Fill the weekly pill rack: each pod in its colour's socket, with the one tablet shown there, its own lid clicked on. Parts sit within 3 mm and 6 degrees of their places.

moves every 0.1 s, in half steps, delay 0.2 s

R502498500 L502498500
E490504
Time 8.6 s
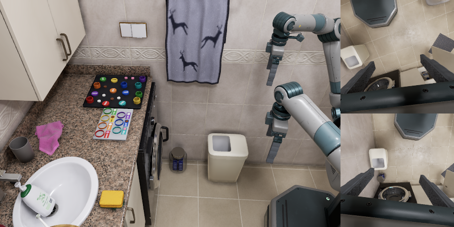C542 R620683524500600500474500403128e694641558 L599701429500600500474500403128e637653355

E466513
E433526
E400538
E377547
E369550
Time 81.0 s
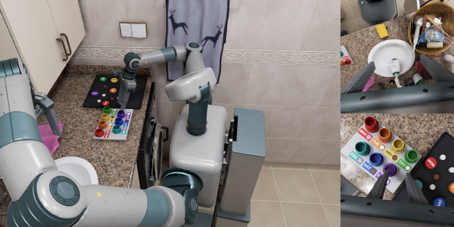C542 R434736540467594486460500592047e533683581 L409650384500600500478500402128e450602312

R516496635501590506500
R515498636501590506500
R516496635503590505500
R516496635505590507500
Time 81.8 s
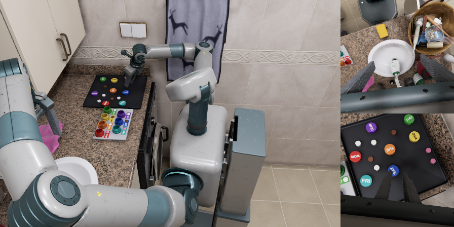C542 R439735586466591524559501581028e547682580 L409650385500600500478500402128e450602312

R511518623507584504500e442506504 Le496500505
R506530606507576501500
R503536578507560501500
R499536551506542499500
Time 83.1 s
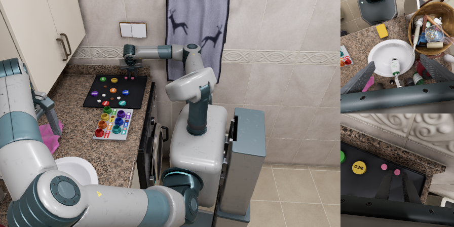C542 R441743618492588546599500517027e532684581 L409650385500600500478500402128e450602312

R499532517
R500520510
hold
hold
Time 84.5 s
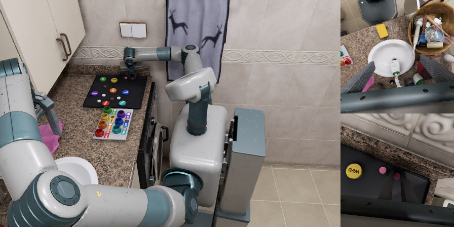C542 R440750621492588546598500517018e530686581 L409650385500600500478500402128e450602312

R499424422500488500500
R491432397500476500500
R482450377498466499500
R474470365498458499500
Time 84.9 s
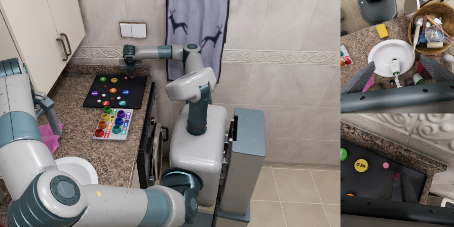C542 R440741614490588546598500520018e532684581 L409650385500600500478500402128e450602312

R468486360498454499500
R463494359498452499500e477496502
R463498356498452499500e469496500
R463498356498454499500e457496499
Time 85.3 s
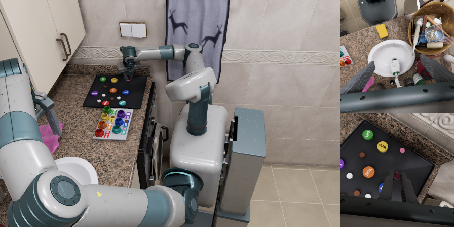C542 R436734593480588543591500541018e533683581 L409650384500600500478500402128e450602312

R465500357500454500500
R464500357500454500500
R464500357498452499500
R463498359497452500500
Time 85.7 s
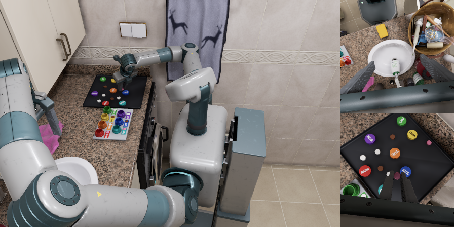C542 R430734570470588537577500564018e527683580 L409650384500600500478500402128e450602312

R463498359497454500500
R465498360499454502500e422500485
R466498358500454500500
R465498360500454500500
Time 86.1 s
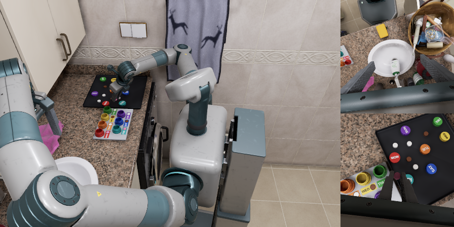C542 R424735546461588527556500583018e517684579 L409650385500600500478500402128e450602312

R465498360498454499500
R465500360498454499500
R466502361500454500500e406504467
R469508374499458502500 Le496498502
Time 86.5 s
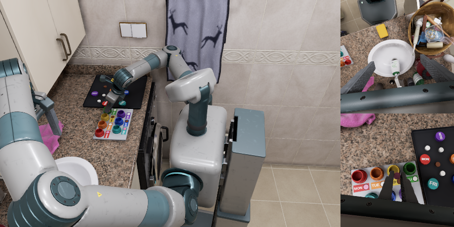C542 R417735522456588516533499595018e502685576 L409650384500600500478500402128e450603312

R474516396499464502500
R481524428499474502500
R491530457500482500500
R498522480
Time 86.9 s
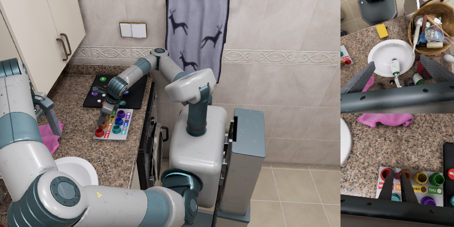C542 R411736501453588504508499600018e487685570 L409650384500600500478500402128e450603312

R501510493
hold
hold
hold
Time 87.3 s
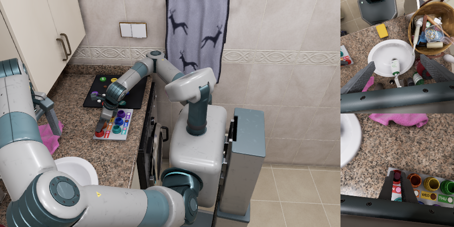C542 R410740496453588501500499600018e484687568 L409650384500600500478500402128e450602312

hold
hold
R502498501
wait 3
R503502497
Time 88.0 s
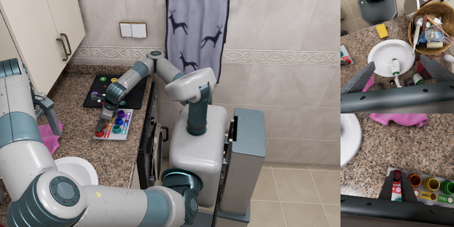C542 R410740496453588501500500600018e484687568 L409650384500600500478500402128e450602312

R503504497500500500510
R504504495500500500507
R503502497
hold
R502496501
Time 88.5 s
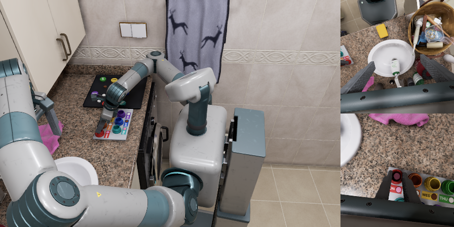C542 R410741496453588501500500600025e484688568 L409650384500600500478500402128e450602312

R500480510
R495464525500498500500
R488458555500496497500
R482468589499494494500
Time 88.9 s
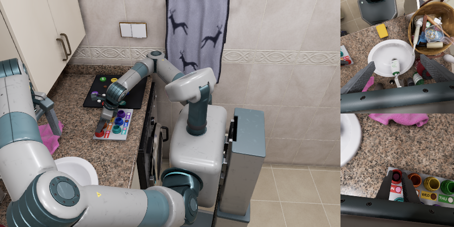C542 R410740496453588501500500600025e484688569 L409650384500600500478500402128e450602312

R476480617499492494500
R472488632501490493503
R471494639501490493500
R470496638501490493500
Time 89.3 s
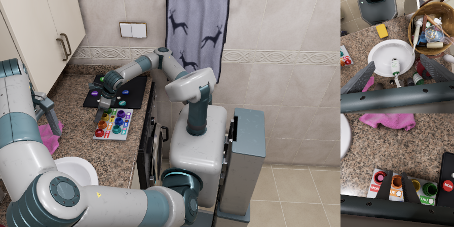C542 R407735511456590499496500600025e493685573 L409650384500600500478500402128e450602312

R471498639501490493500
R470498638501490493500e522492508
R471500639502490494500
R472504635502492494500
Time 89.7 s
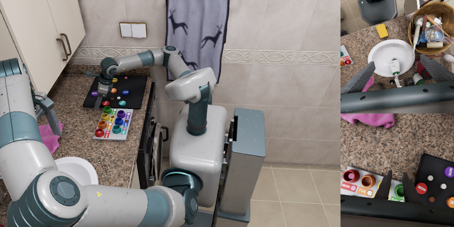C542 R401735535461592496490501599028e502685576 L409650384500600500478500402128e450602312

R476518617502492494500
R481534593502494494500
R487542560504494495500
R493540531
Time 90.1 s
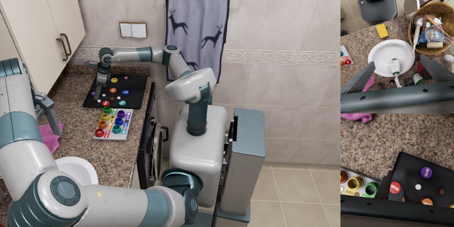C542 R396737557465593493485501599028e504684576 L409650385500600500478500402128e450603312

R498524509
R502512501
hold
hold
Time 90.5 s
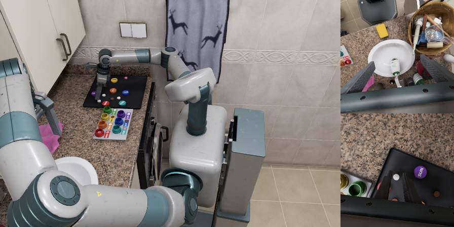C542 R395743563467594494482500598028e502686576 L409650385500600500478500402128e450603312

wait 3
R501496496
hold
hold
R501496496
hold
hold
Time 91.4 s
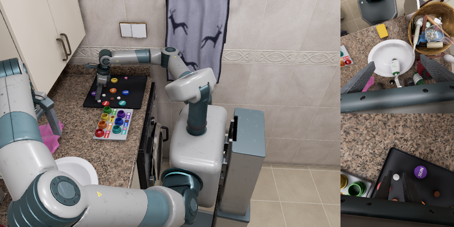C542 R395743563466594494483500598028e502686576 L409650385500600500478500402128e450603312

hold
R503512497
R501528496
R503538497
R503534497
R501522498
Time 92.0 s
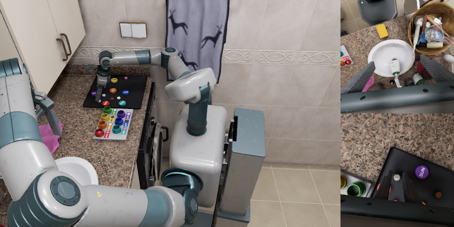C542 R395746563466594494483500598028e502687576 L409650384500600500478500402128e450603312

R501508498
hold
hold
R503498497500500500485
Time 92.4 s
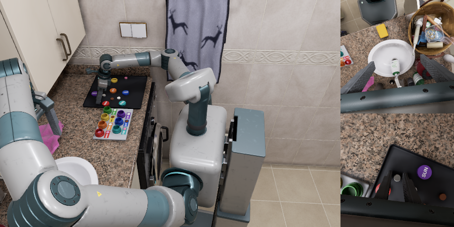C542 R395750563466594494483500598028e502689576 L409650385500600500478500402128e450603312

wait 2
R501496498
R501494498
R501476498
R502456494
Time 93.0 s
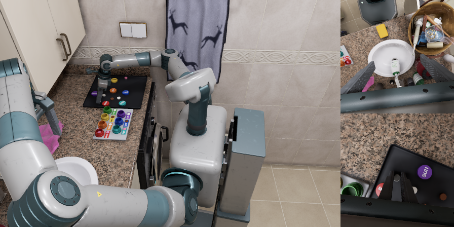C542 R395750563466594494483500598018e503689576 L409650385500600500478500402128e450603312

R506432479
R513420456500498500500
R521428427
R529448402500496500500e497476500
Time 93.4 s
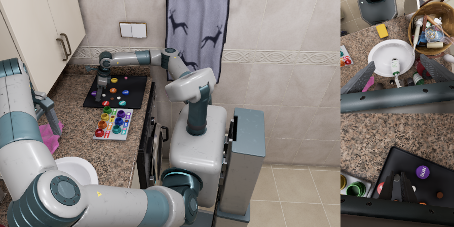C542 R395745562466594494483500598018e503687576 L409650385500600500478500402128e450603312

R534472386500494500500
R535486379498494499500
R536494377498494499500
R536498374498494499500
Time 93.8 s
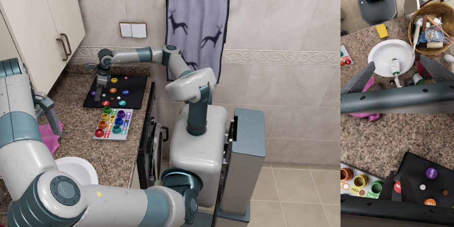C542 R399735548466594494481499598018e503683576 L409650384500600500478500402128e450602312

R536500374498494499500
R535504379498494499500
R532512392498494499500
R528522409498494499500
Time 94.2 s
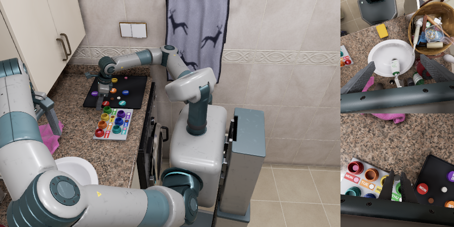C542 R405735527466594493478499598018e500683575 L409650384500600500478500402128e450602312

R519528438
R512528463
R505520484
hold
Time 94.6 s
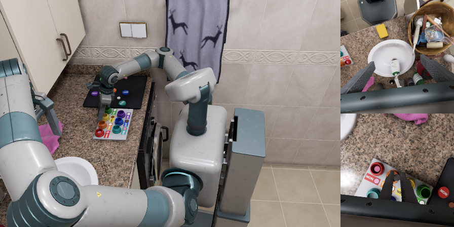C542 R409738511467594492475500597018e494685573 L409650384500600500478500402128e450602312

R503502497
hold
hold
R503502500
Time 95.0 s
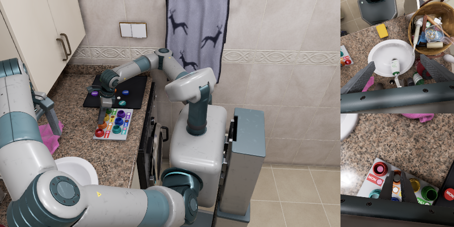C542 R410741509467594491475500597018e494686573 L409650384500600500478500402128e450602312

R503504500502500501510
R503504500502500501508
R503502500
hold
R503496500e502494501
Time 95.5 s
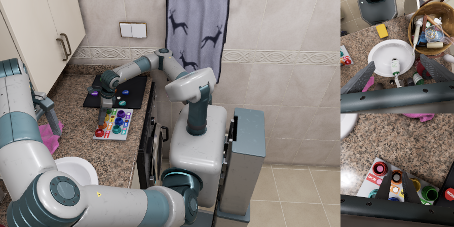C542 R410741509467594492475500597026e494687573 L409650384500600500478500402128e450602312

R502480504e503488503
R503464515e509482505
R504460545e525480510
R506464575
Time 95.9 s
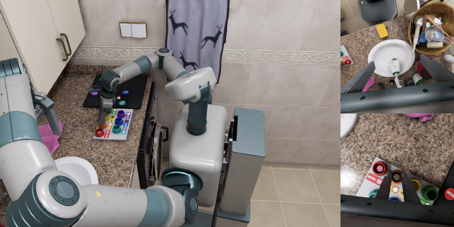C542 R410741510467594492475500597026e494686573 L409650384500600500478500402128e450602312

R507476602
R510486614500500500503
R510494620
R509496621
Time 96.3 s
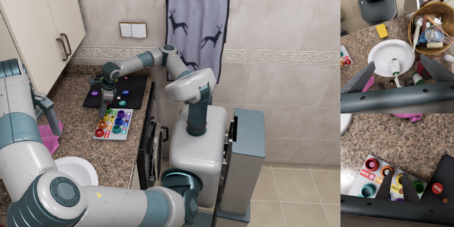C542 R411735520467594492475500597026e501683576 L409650384500600500478500402128e450603312

R508496620
R508498620500500500500
R509502621
R509510618e536498506
